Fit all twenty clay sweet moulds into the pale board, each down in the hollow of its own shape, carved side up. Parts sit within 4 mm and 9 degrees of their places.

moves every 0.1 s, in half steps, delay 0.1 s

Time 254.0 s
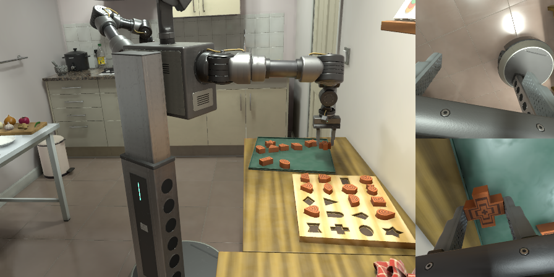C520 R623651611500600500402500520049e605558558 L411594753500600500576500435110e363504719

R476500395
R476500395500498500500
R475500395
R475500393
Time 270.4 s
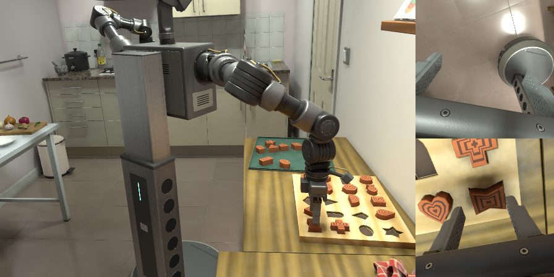C520 R574655480500600500483500401057e524550476 L411593753500600500576500435110e363504719

R529482577500494500500
R536488592500492500500
R534494601500492500500e558508513
R532498604502490501500e568516519
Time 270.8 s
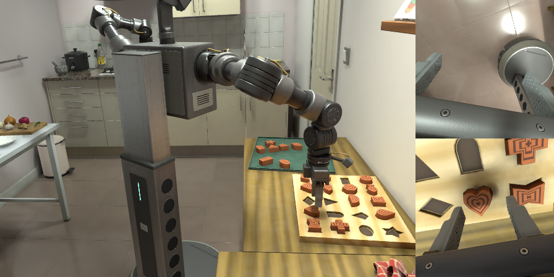C520 R580651497500600500488500401057e531548477 L411594753500600500576500435110e363504719

R531498608502490501500e572514521
R528500604500492500500e577516528
R527500606500492500500e585514536
R522502604500490500500e583518539
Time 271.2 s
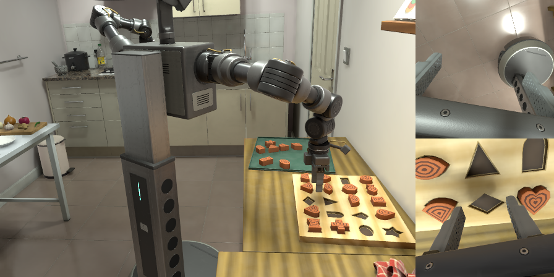C520 R586651519500600500495500400057e546551482 L411594753500600500576500435110e363504719

R519498605500490500500
R516498606500492500500
R515500605502492501500
R513500604502492501500
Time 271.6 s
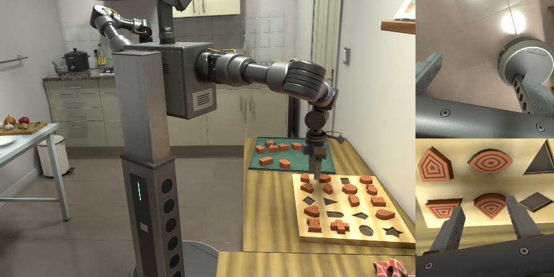C520 R590651542500600500501500400057e565554492 L411594753500600500576500435110e363504719

R512500606500490500500
R508500606500490500500
R503500606500492500500
R501500606500492500500
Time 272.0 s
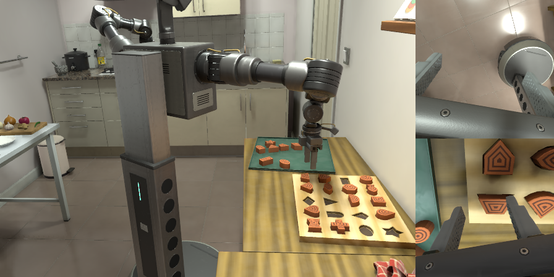C520 R593651564500600500508500400057e583556508 L411594753500600500576500435110e363504719

R499500607500490500500
R498500604500490500500e556506601
R495498605502492501500e549498607
R493498604502492501500e540500607
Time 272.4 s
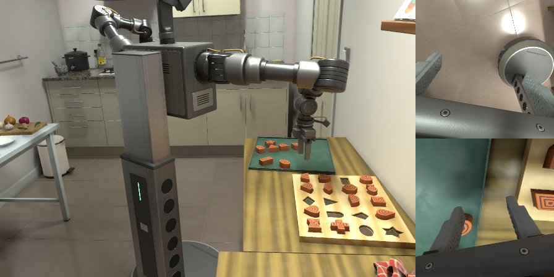C520 R592651587500600500515500401057e596558530 L411594753500600500576500435110e363504719

R490498605500490500500
R486500605500490500500
R484500605500492500500
R480500605500492500500e512494617
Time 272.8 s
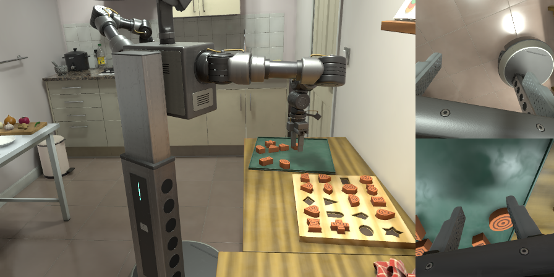C520 R590651610500600500521500402057e604559553 L411594753500600500576500435110e363504719

R477500606500492500500e505482616
R476498608503490499500e496488617
R475498605500490500500
R473498604500492500500
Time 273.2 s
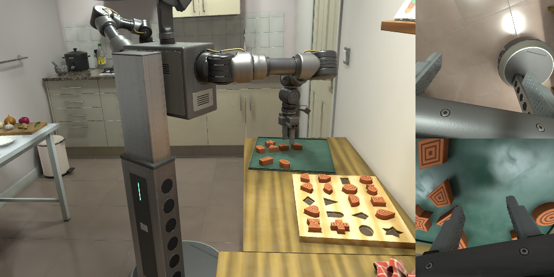C520 R585651633500600500528500404057e605557579 L411594753500600500576500435110e363504719

R469500604500492500500
R465500607503490499500
R463500608502490501500
R461500603500492500500
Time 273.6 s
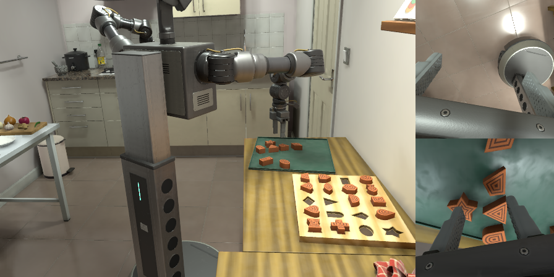C520 R578651656500600500534500406057e600558602 L411594753500600500576500435110e363504719

R460500600500492500500
R463500589503492499500e452490588
R468498571503494499500e456476570
R478498549500496500500e465484550
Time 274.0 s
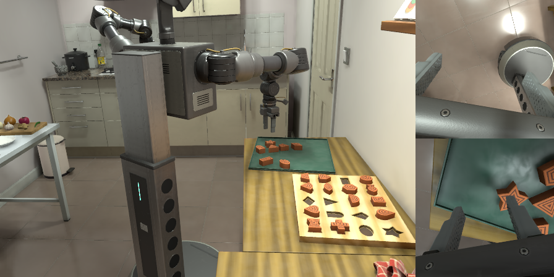C520 R570651676500600500539500408057e590558622 L411594753500600500576500435110e363504719

R489498530500496500500e478494530
R495500511
hold
R501500498
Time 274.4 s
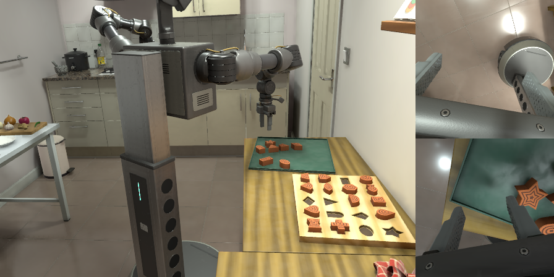C520 R567651682500600500541500409057e584555630 L411594753500600500576500435110e363504719

hold
B500500499
B500500490
B500500472
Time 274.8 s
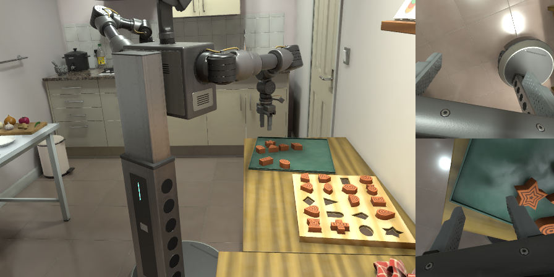C520 R568651681500600500541500409057e584556629 L411594753500600500576500435110e363504719

R503502497 L504498500 B500500454
R506502496 B500500443
R506502496 L507498498 B500500441
B500500448
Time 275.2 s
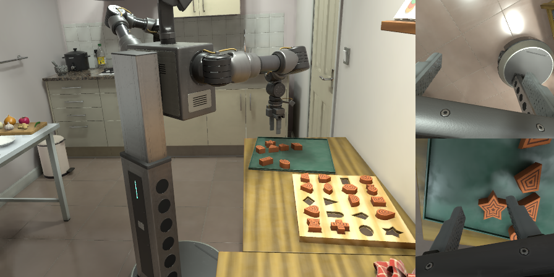C520 R579651663500600500528500404057e587556613 L434594757500600500566500425110e378504729

B500500461
B499500478
R495498503 L494500501
R495498503 L494500501
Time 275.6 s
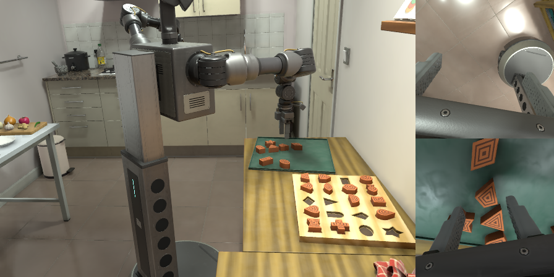C520 R585651650500600500518500402057e588556595 L451594758500600500558500419110e395504737

hold
hold
hold
hold
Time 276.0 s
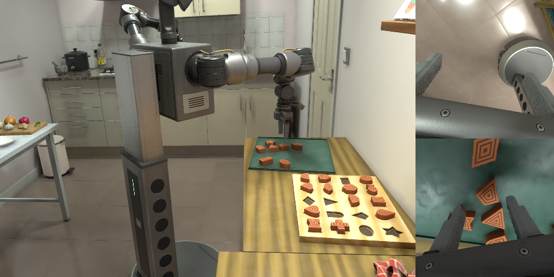C520 R584651650500600500518500402057e588556596 L450594758500600500558500419110e395504736

R500500500
hold
hold
hold
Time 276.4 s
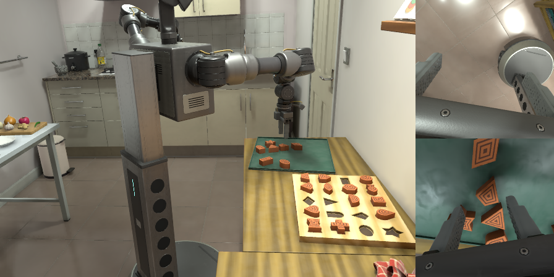C520 R584651650500600500518500402057e588556596 L450594758500600500558500419110e395504736

R503530496
R503558494
R501564496
R500550500
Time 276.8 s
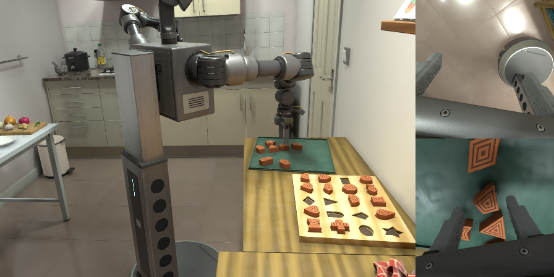C520 R585659650500600499518500402057e588560596 L450594758500600500558500419110e395504736

R500532500
R500516500
hold
hold
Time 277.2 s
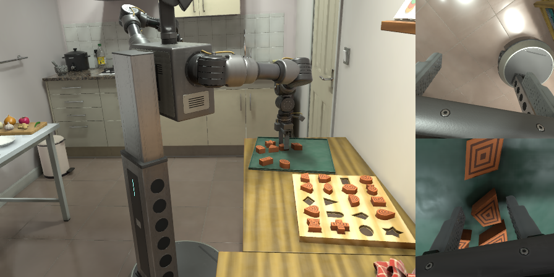C520 R585665650500600500518500402057e587565597 L450594758500600500558500419110e395504736

R500500500500502500470
hold
hold
hold
hold
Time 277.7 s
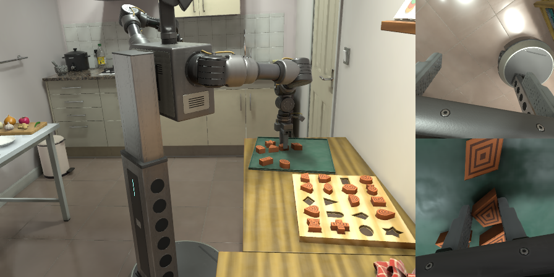C520 R585665650500600500517500401034e586565597 L450594758500600500558500419110e395504736

hold
R500500500500500500492
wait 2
R500486498500500500490
R500470498
R500456500
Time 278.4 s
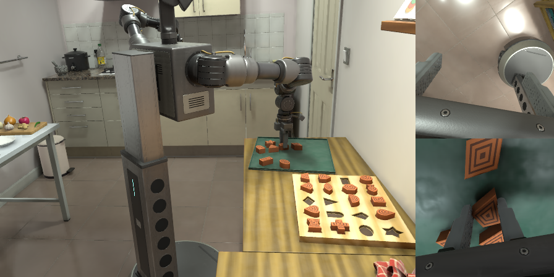C520 R585663650500600500517500401033e587565597 L450594758500600500558500419110e395504736

R500450498
R503456484500506500500
R506466467500516500500
R510478443500528500500
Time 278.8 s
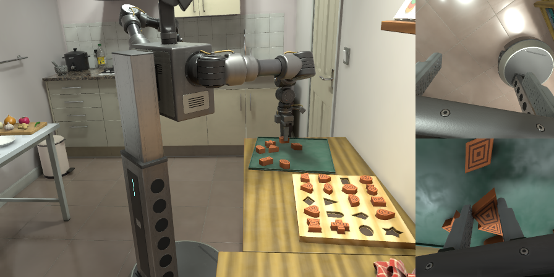C520 R585654647500600500514500401033e589559594 L450594758500600500558500419110e395504736

R516486422500540500500e527492426
R519492404500548500500e528494409
R518496398500552500500e523498401
R519498394500556502500
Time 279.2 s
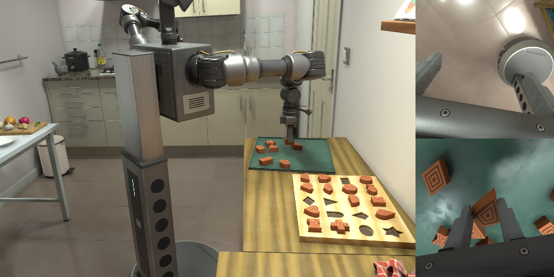C520 R588651630501600500483500401033e594557578 L450594758500600500558500419110e395504736

R518498394500556502500
R519500394500556500500
R519502392500556500500
R519500394500556502500
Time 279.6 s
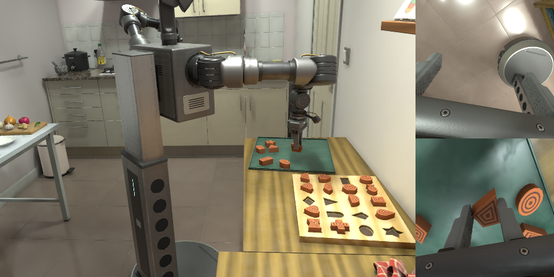C520 R592651607500600500444501417033e597558555 L450594758500600500558500419110e395505736

R519500394500556500500e485496398
R519500394500556500500e479494399
R518500396498556500500e474498404
R518500396498554502500e469500407
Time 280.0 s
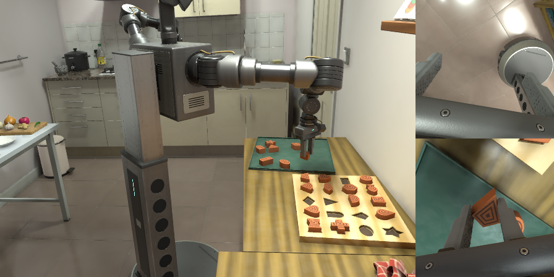C520 R596651584500600500415500447033e593557532 L450594758500600500558500419110e395504736

R520498394500554500500e462494404
R520500394500556500500
R519500392500556500500
R519500394500556500500
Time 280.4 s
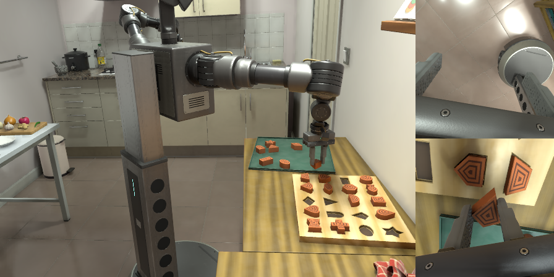C520 R601651562500600500401500486033e585557511 L450594758500600500558500419110e395504736

R518498396498556500500
R520500394498556500500
R520500394500556500500
R519500394500556500500
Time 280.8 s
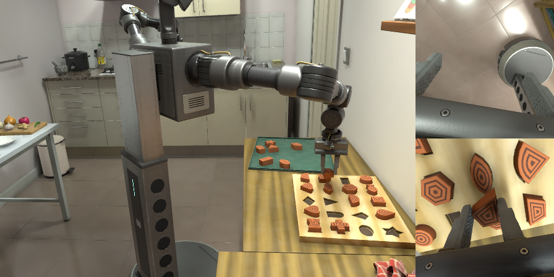C520 R605651539500600500404500528033e575557496 L450594758500600500558500419110e395504736

R518498396500554500500
R519500394498556500500
R520500396498556498500
R520502394500556498500
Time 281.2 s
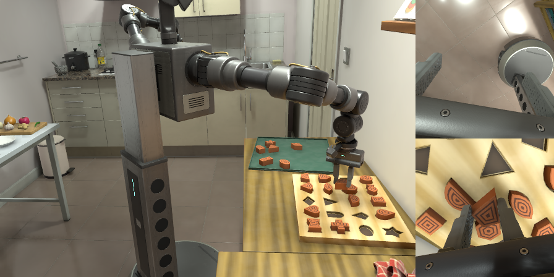C520 R609651516499600500424500565033e565556485 L450594758500600500558500419110e395504736

R520504396500554500500
R515508411498550500500
R513512427498544500500
R509516451498530500500
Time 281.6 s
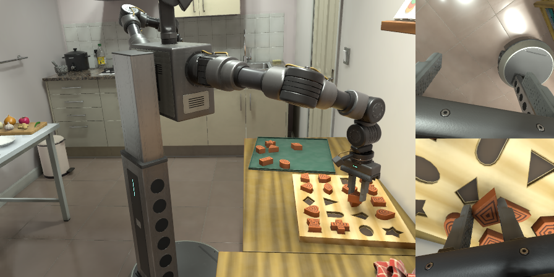C520 R613652495500600500454500589033e560556481 L450594758500600500558500419110e395504736

R505518470500518500500
R502512488500508500500
hold
hold
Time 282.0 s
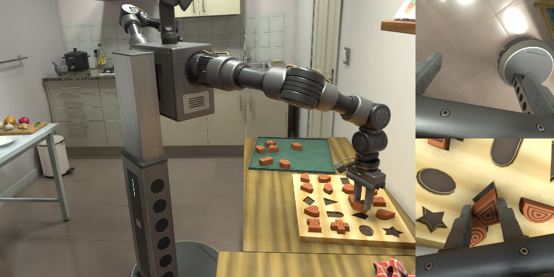C520 R614655490500600500465500594033e561557482 L450594758500600500558500419110e395504736

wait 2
R500514500
R502528500
R500530500
R500524500
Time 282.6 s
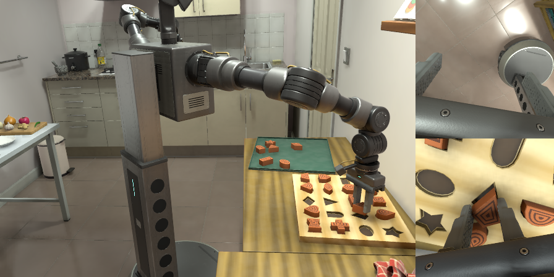C520 R614658490500600500465500594033e562557483 L450594758500600500558500419110e395504736

R500518500500500498500
R500512500
R498506500
hold
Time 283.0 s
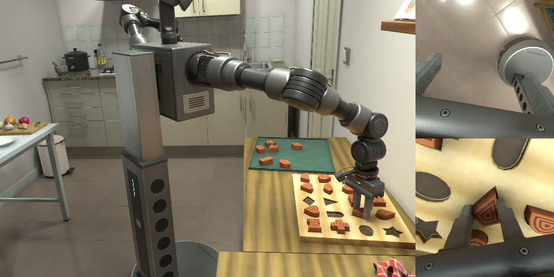C520 R614663490500600500465500594033e563558484 L450594758500600500558500419110e395504736

R500500500
hold
R500500500500500500512
hold
hold
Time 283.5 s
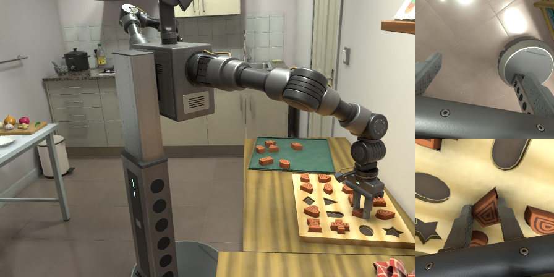C520 R614663490500600500465500594034e563558484 L450594758500600500558500419110e395504736

hold
R500496500
R500478500
R500460502
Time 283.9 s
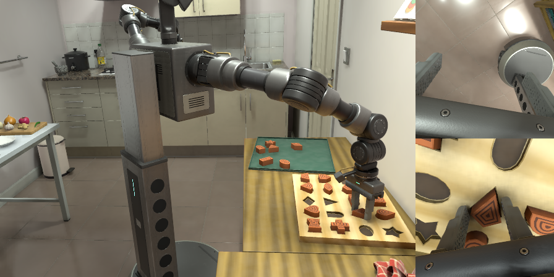C520 R614663490500600500465500594045e563558484 L450594758500600500558500419110e395504736

R495454515500498500500
R490458535500494500514
R483468560500492500500
R480480582500488502500
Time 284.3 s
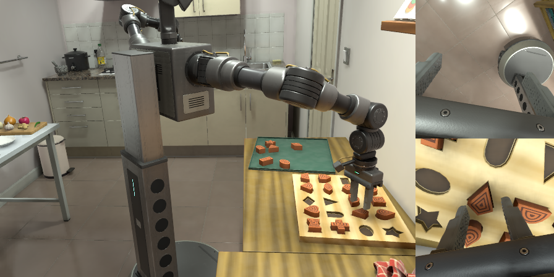C520 R613654493501600500463500593045e560556481 L450594758500600500558500419110e395504736

R475488599500486502500
R471494609500484500500
R471498611502484500500
R471500609502484500500
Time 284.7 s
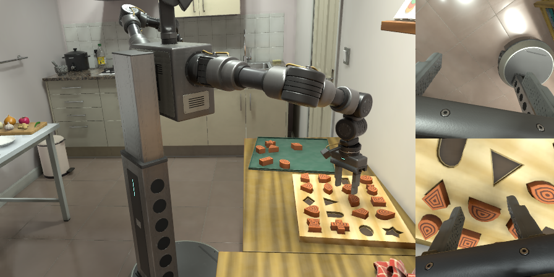C520 R608651513501600499454501589059e562556483 L450594758500600500558500419110e395504736

R471500611500482500500e545500542 Le498500500
R470500613500482502500
R473498611502484500500
R468502612502484502500
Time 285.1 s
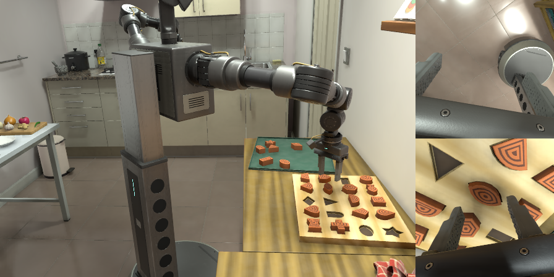C520 R602651537501600500443501582059e571556491 L450594758500600500558500419110e395504736

R469500608500484502500
R471500609500484500500
R471500611502484500500e553502592
R470500613502482500500e550500598
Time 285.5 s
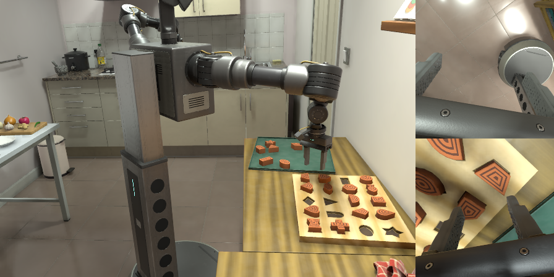C520 R595651561500600500434500575059e583558507 L450594758500600500558500419110e395504736

R470498613500482500500e546502608
R471498611500484500500e538508608
R470498613500484500500e533496615
R471500611500482500500e525488622
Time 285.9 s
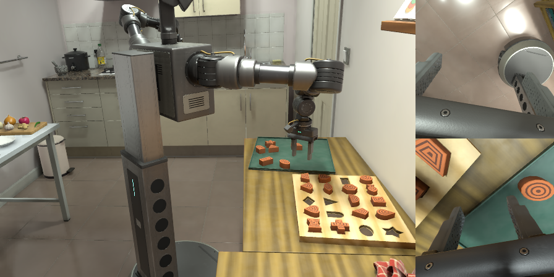C520 R589651585500600500425500566059e593559529 L450594758500600500558500419110e395504736

R471500611500482500500e517488623
R469500610502484500500e508496617 Le500502500
R469498610502484500500
R471500609500484500500
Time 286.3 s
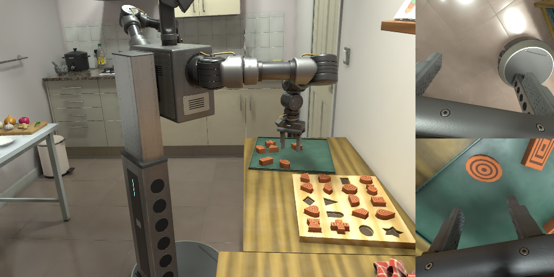C520 R582651609500600500417500556059e597557556 L450594758500600500558500419110e395505736

R471506609500484500500
R471506611502484500500
R476512593500484500500
R479518575500486500500e474510579
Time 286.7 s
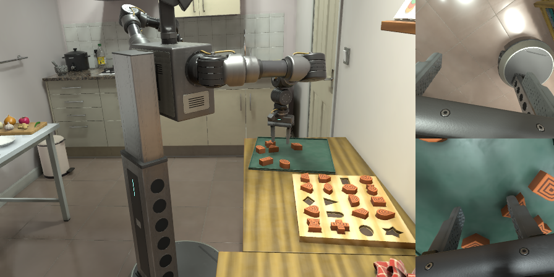C520 R576652632500600500411500546059e593559580 L450594758500600500558500419110e395504736

R487526551502492500500e481512551
R493530529502494500500
R498520512
R500506502
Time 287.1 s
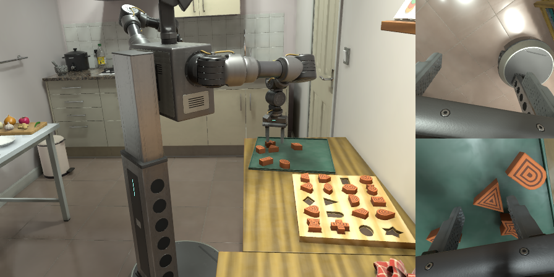C520 R572657644500600500408500539059e589562592 L450594758500600500558500419110e395504736

hold
hold
hold
hold
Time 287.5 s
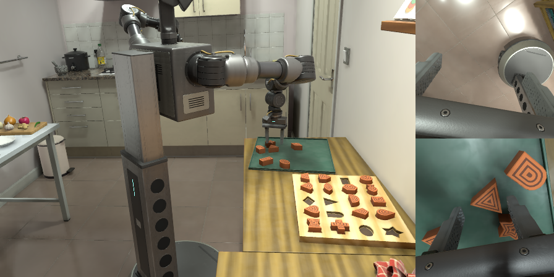C520 R572658645500600500408500538059e589562593 L450594758500600500558500419110e395504736

R500514500
R500528500
R500532500
R500526500
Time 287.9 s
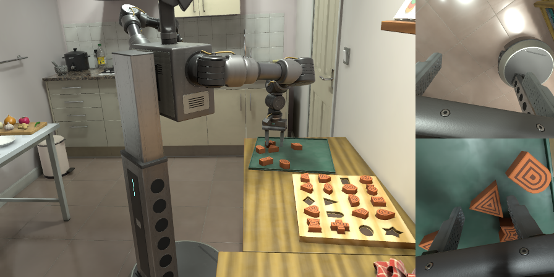C520 R572661645500600500408500538059e588564593 L450594758500600500558500419110e395504736

R500516500
R500508500
hold
hold
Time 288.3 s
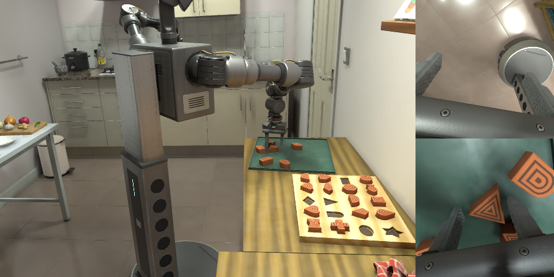C520 R572665645500600500408500538059e588567593 L450594758500600500558500419110e395504736

R500500500500500500476
hold
hold
hold
hold
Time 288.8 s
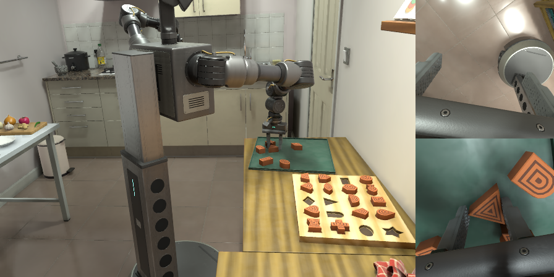C520 R572665645500600500408500538041e588567593 L450594758500600500558500419110e395504736

hold
R500498500500500500492
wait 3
R500486498500500498490
R500472498
R500456500
